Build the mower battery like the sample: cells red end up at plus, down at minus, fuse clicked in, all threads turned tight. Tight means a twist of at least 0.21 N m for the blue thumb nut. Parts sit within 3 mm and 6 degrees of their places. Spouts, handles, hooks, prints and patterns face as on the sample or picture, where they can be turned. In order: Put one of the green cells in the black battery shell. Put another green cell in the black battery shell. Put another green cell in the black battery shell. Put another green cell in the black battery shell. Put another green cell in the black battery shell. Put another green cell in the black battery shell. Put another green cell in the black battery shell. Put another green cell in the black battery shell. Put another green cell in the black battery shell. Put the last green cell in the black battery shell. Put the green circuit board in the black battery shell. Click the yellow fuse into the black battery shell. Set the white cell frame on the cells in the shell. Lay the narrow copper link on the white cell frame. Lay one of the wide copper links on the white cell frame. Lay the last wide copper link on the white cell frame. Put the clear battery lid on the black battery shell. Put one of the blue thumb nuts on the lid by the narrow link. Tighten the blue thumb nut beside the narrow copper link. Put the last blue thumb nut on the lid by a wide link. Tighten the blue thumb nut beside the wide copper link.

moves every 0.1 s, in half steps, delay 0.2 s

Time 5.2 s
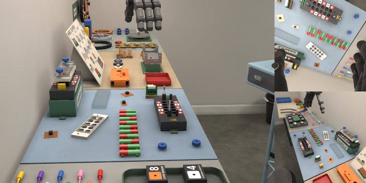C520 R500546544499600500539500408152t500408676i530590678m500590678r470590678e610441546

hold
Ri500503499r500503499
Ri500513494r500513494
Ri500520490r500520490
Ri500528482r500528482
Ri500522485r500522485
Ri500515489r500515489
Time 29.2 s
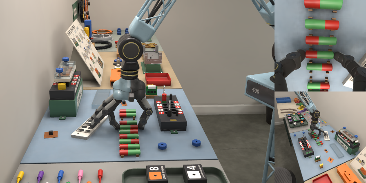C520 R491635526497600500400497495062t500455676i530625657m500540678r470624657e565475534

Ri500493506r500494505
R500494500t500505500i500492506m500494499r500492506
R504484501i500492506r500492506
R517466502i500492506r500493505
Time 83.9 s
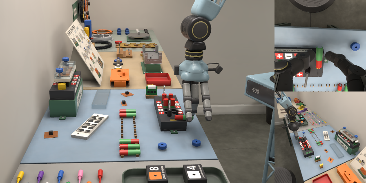C520 R546620528499600494505494400022t500476676i530625657m500521678r470620661e608454549

R502516502
R502526502500498500500
R502528500r500504496e466510512
R502524500r500503497
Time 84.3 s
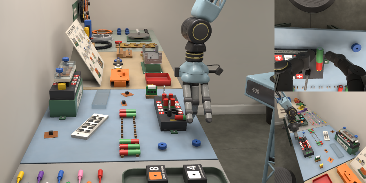C520 R547622528499600494505495400022t500476676i530625657m500522678r470622660e606454549

R500516500
R500510500
hold
R500500500r500503497
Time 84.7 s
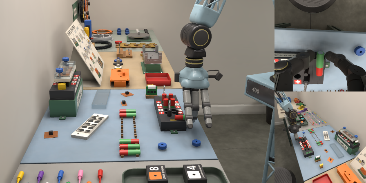C520 R547626528499600494506495400022t500476676i530625657m500522678r470621661e601456551

Rt500502500m500498500r500504496
Rt500506500m500495500
Rm500495500
Rt500506500m500495500
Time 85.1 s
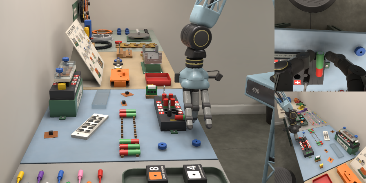C520 R547627528499600494506495400021t500477676i530625657m500521678r470620661e600456551

Rt500501499m500498499
Rt500501499i500498502m500496498r500503497
Ri500496503r500502498
R500494500t500502499i500496503r500501499
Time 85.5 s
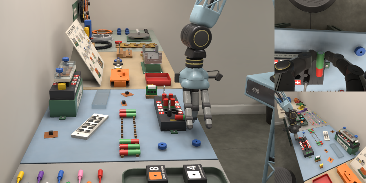C520 R547627528499600494506495400015t500480676i530625657m500519679r470620662e600456551

R500488500i500497502m500498499
R498478500i500495504
R498470500
R496460499500500502500
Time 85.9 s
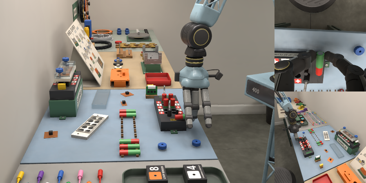C520 R547625528499600494506495400015t500480676i530620660m500518678r470617664e601456551

R494456499499500506500
R490454500500500510500
R485456499499500513500
R479462499499500513500
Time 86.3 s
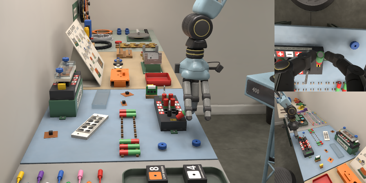C520 R546617528496600494506495400015t500480676i530616664m500518678r470617664e610453549

R477468499499500513500
R479478499500500508500
R484484500499500506500
hold
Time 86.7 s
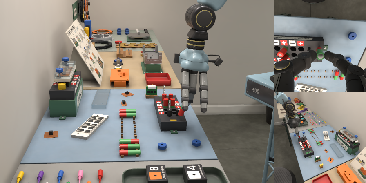C520 R542610528488599494506495400015t500480676i530616664m500518678r470617664e620451547

R496498501
hold
hold
R497496507500510498500t500504499i500498501m500493498r500502498
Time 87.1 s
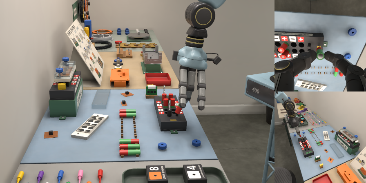C520 R540608528486599494506495400015t500480676i530616664m500518678r470617664e622451546

R493490516501524496500t500506498i500493505m500491497r500498501
R486486530500544490500i500492505r500496503
R481482543497560486500i500492505r500496503
R478484554494572485500i500492505r500498501
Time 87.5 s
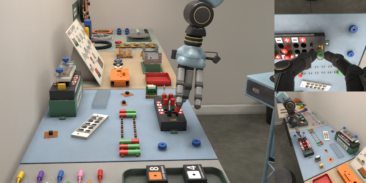C520 R539607530487599495496495400014t500480676i530612666m500518678r470613667e622451546

R475486561494576483500i500492505r500499501
R476490563492578483500i500492505
R474492564488578484500i500492504r500502499
R476494563487578487500
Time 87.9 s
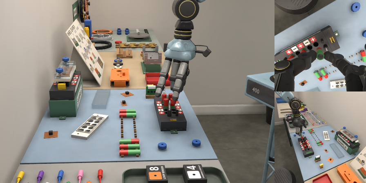C520 R535604541496600495448494415014t500480676i530603672m500518678r470606672e618451549

R476496563485578489500
R477500563486576491500i500497501
R481504560484572493500
R485514549487558497500
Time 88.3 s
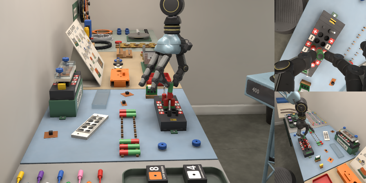C520 R530603554500599486411494456014t500480676i530596676m500518678r470608670e612453554

R488526536491542498500
R494536518496522499500
R497540507498508500500
R500534500
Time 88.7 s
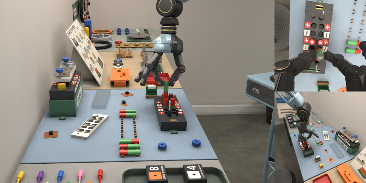C520 R527607562496597478400495492014t500480676i530594676m500518678r470608670e607455559

R500522500
R500510500
hold
hold
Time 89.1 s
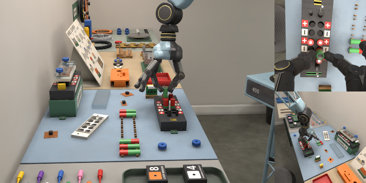C520 R526613563496597477400494493014t500480676i530594676m500518678r470608670e602457562

R500498500500502500500
hold
R500500500
hold
hold
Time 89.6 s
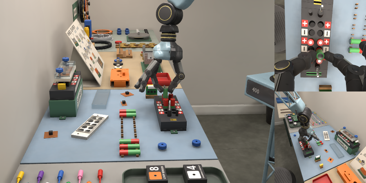C520 R527613563496597478400494494014t500480676i530594676m500518678r470608670e602457562

R500502500498500500500
R500504500496500501500
R498508500
R500510500
R500510500
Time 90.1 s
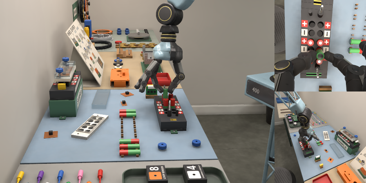C520 R527614563495597476400494494014t500480676i530594676m500518678r470608670e601457563

R500508500
R500506502
hold
hold
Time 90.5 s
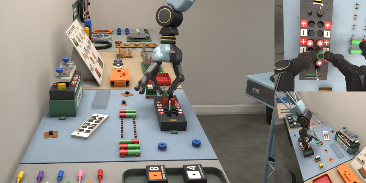C520 R526616563495597476400494494014t500480676i530594676m500518678r470608670e600458564

hold
R500504500
R500510500
R500520500
R500524498
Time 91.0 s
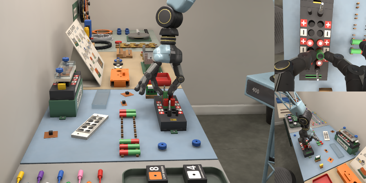C520 R526616563495597476400494494014t500480676i530594676m500518678r470608670e599458564

R500522500
R500514500t500504498m500494498e491508514
R500508500t500501499m500498499
Rt500499500m500501500
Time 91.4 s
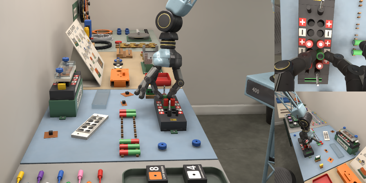C520 R526620563495597476400494494014t500480676i530594676m500518678r470608670e596459566

hold
Rt500499500m500501500
Rt500499500m500501500
Rt500498500m500501500
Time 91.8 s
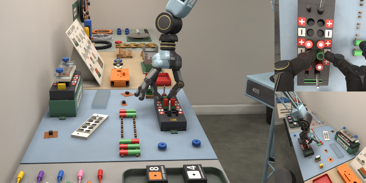C520 R526622563495597476400494494017t500479676i530594676m500519678r470608670e595460567

hold
R500496500i500506497r500503498
R500484500t500499500i500516491r500509494
R500470498i500517491m500501500r500508494
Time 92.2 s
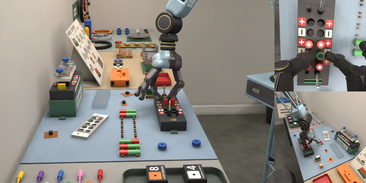C520 R526621563495597476400494494019t500478676i530594676m500520678r470608670e595460567

R496466491i500516490
R491466479502500500500i500513491r500505496
R478462458506500499500i500512491r500505496
R465454436508500498500t500498500i500509493m500502500
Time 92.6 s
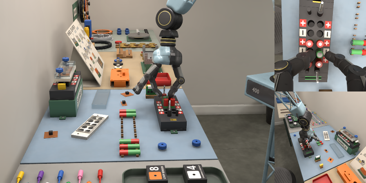C520 R526617562495597476400493494020t500477676i530611667m500521678r470614666e599458565

R454454414510500500500t500495500i500506495m500505500r500505496
R449466403510500500500t500492500m500508500r500505496
R443480396510500500500t500489500m500510500r500505496
R443492394510502500500t500488500m500512500r500505495
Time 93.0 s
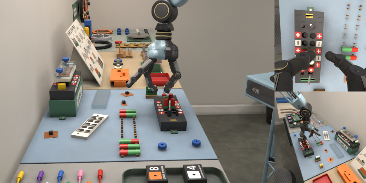C520 R520608551496598481400494494024t500476676i530623658m500522678r470617664e602456557

R440504393510502500500t500488500m500512500r500504496
R442514392508502500500t500488500m500512500r500504496
R443526396508500500500t500487500m500512500
R447540401510500500500t500489500m500510500
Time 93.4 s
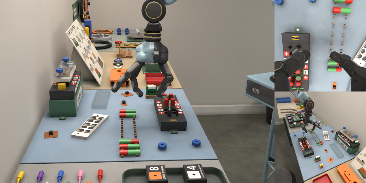C520 R509606530496599488400496495049t500463676i530624657m500535678r470620661e595458548

R452556408510500500500m500506500
R456568418509502502500
R467572438507502503500
R476568458506500501500
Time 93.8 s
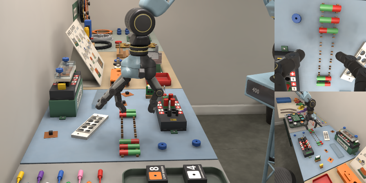C520 R498614510497600495400497495073t500451676i530624657m500547678r470621661e580465538

R487552478504500501500r500505496
R494534493
R500514500
Rr500501499
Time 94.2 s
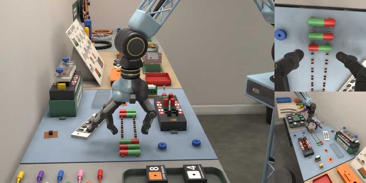C520 R492627500498600500400498496074t500450676i530624657m500547678r470621660e569474528

hold
hold
hold
hold
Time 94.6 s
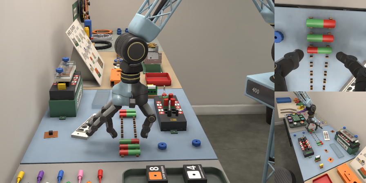C520 R492629500497600500400497496075t500450676i530624657m500547678r470625657e568475528

R500506500
R500514500
R500524500
R500526500
R502524500
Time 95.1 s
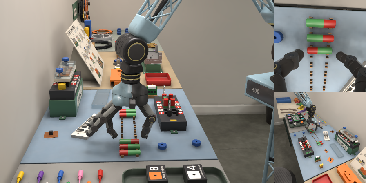C520 R492630500497600500400497496075t500450676i530624657m500547678r470625657e567475528

R502516502t500502500m500498500
R500508502t500505500m500495500
hold
Rt500505500m500495500
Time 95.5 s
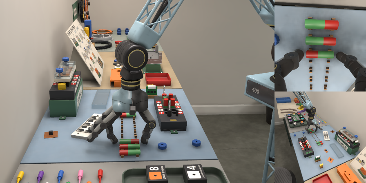C520 R492635500497600500400497496074t500450676i530624657m500547678r470625657e564477527

Rt500505500m500495500
Rt500505500m500495500
Rt500505500m500495500
Rt500505500m500499500
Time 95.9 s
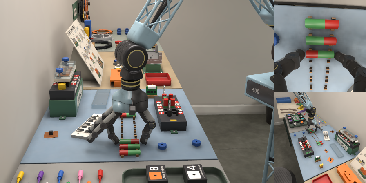C520 R492635500497600500400497496066t500453676i530624657m500542678r470625657e564477527

Rt500503499i500499501m500496499r500498501
Rt500504499i500494505m500493498r500495505
Ri500493506r500493506
R500494500t500505500i500492506m500494499r500492506
R505486503i500492506r500492506
